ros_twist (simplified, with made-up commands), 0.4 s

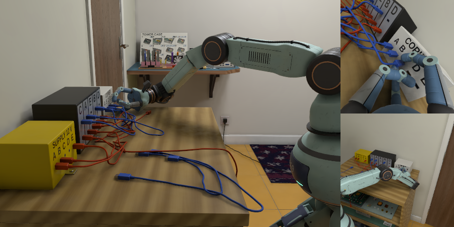R 638 -246 867, 69 72 -6, 72 -67 18, 26, tips 0 28 102, 20 6 140, -14 2 140. Base. Camera 406 943 1160, 2 -96 -26, -100 -2 -1

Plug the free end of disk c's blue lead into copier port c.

twist: {linear: {x: 0.000, y: 0.000, z: 0.000}, angular: {x: 0.00, y: 0.00, z: 0.00}}
gripper: {position: 0.036}
thumb: {thumb_x: 0.000, thumb_y: 0.000, thumb_z: -0.005}
index: {index_x: -0.007, index_y: -0.002, index_z: 0.001}
middle: {middle_x: -0.009, middle_y: -0.003, middle_z: 0.014}
cmd_vel: {linear: {x: 0.000, y: 0.000}, angular: {z: 0.000}}
